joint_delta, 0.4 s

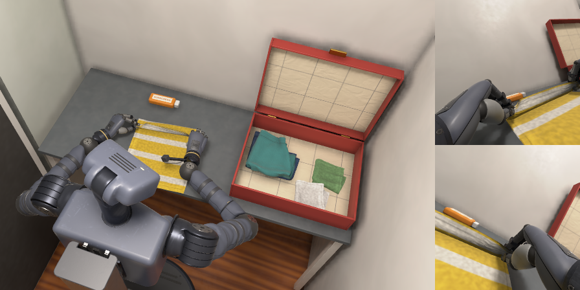R joints 38 24 -69 96 -34 -55 91, 627 -20 34, 67 18 -72, 73 0 68, 0, tips 14 40 125, 21 51 126, 5 52 125, -12 48 121, -27 49 109. L joints 4 37 -15 96 125 -12 -65, 591 230 40, 60 -56 -57, -69 -1 -72, 0, tips 17 -41 124, 21 -50 125, 2 -47 125, -13 -48 122, -28 -50 109. Torso joints 654. Base. Camera -316 -332 1484, 54 12 -83, 31 -95 7

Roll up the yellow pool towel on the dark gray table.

R499505502503500502500533t501481500i500522499m499520500r500522500l499519500 L498504504500501497501533t498521499i500478500m502477499r500478500l500479500 B500500500
